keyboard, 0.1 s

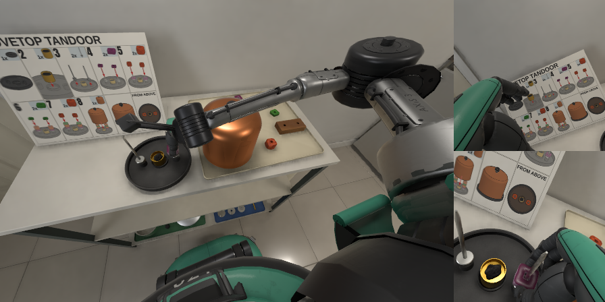R -143 374 271, -30 95 -8, -24 0 97, 17, tips 15 24 124, 15 68 126, 7 44 66, -10 42 59, -21 41 53. L -366 78 131, 12 91 40, 32 35 -88, 96, tips 15 12 123, 21 -106 124, 4 -106 125, -13 -107 122, -28 -104 102. Base. Camera 443, 5 82 58, 100 -6 0

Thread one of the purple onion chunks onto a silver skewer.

R> f5 x15
